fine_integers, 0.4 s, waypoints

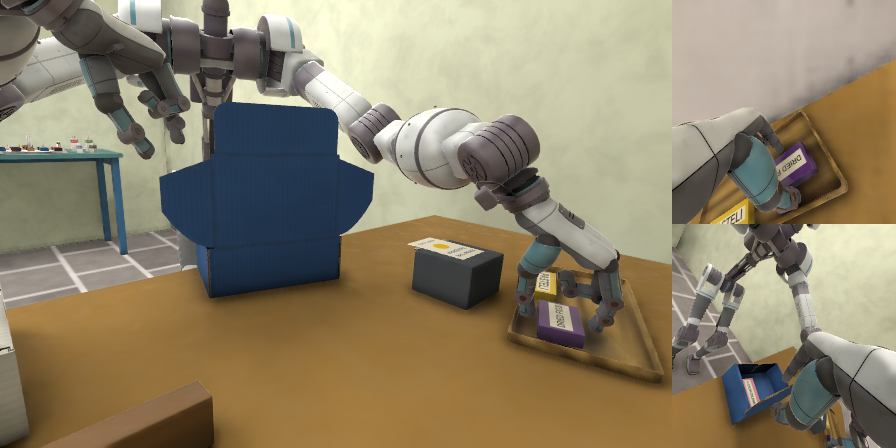R 730 -156 257, -6 34 -94, -70 66 28, 23, tips 21 28 153, 22 88 155, 9 55 93. L 995 362 32, -10 12 -99, -78 -63 0, 42, tips 22 -15 153, 21 -101 155, 9 -54 93. Base. Camera 1323 -150 276, -89 40 -24, 40 92 4
73035,-15650,25743,-11499,27954,5174,2337,2141,2782,15291,2207,8829,15492,897,5488,9320,99476,36201,3170,-27670,13223,2169,4236,2167,-1474,15323,2148,-10055,15465,869,-5445,9299,0,0,0

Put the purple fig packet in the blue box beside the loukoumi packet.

73031,-15642,25735,-11499,27957,5181,2315,2122,2800,15300,2202,8771,15485,895,5485,9327,99518,36216,3031,-27663,13215,2119,3046,2162,-2342,15285,2181,-9107,15424,869,-5395,8998,0,-7,1
